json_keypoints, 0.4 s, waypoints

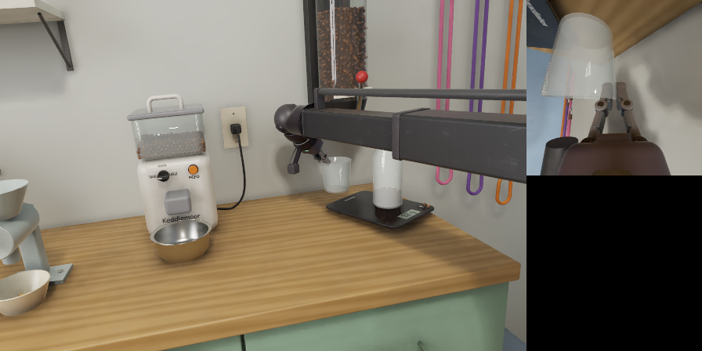R 604 847 106, 66 -17 -73, 17 98 -8, 4. Camera -370 373 378, 79 56 -27, 56 -83 -8
{"arm": {"points": [524.7, 867.5, 193.5, 602.4, 835.4, 107.0, 606.3, 859.0, 105.1]}}

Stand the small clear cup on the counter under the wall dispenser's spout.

{"arm": {"points": [529.6, 865.2, 193.0, 607.8, 834.5, 106.7, 611.2, 854.4, 105.1]}}
